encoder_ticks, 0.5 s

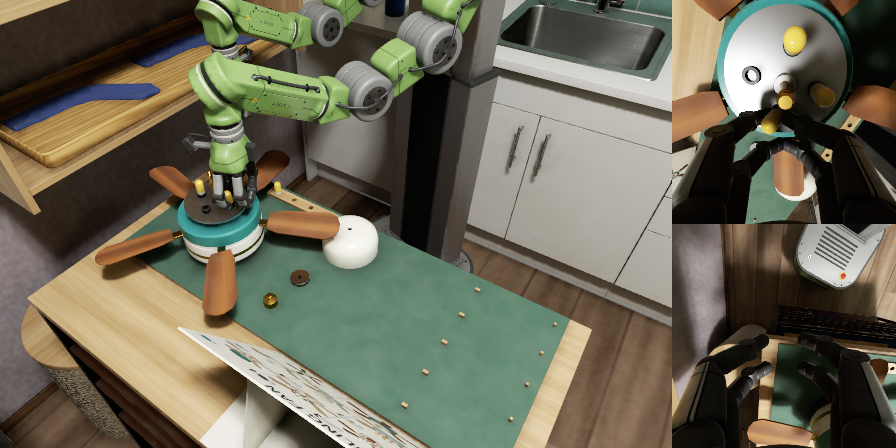R joints -6 -22 78 62 105 165 -6, 461 -156 138, 0 0 -100, -45 89 0, 31, tips 18 -24 146, 18 23 146, -18 23 146, -18 -23 146. L joints -4 31 27 59 112 157 158, 616 153 149, 1 -1 -100, -75 -66 0, 7, tips 19 3 140, 18 -20 147, -18 -4 145, -18 4 145. Torso joints 751. Base. Camera 888 878 786, -41 -59 -69, -81 59 -3
1977,1803,2935,2749,3243,3922,1985,31,18,-24,146,18,23,146,-18,23,146,-18,-23,146,1997,2397,2359,2718,3325,3838,3844,7,19,3,140,18,-20,147,-18,-4,145,-18,4,145,751,0,0,2048

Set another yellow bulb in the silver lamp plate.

1976,1799,2939,2750,3242,3923,1985,31,18,-24,146,18,23,146,-18,23,146,-18,-23,146,1996,2394,2379,2695,3300,3861,3823,12,19,6,139,18,-23,147,-18,-7,145,-18,7,145,751,0,0,2048
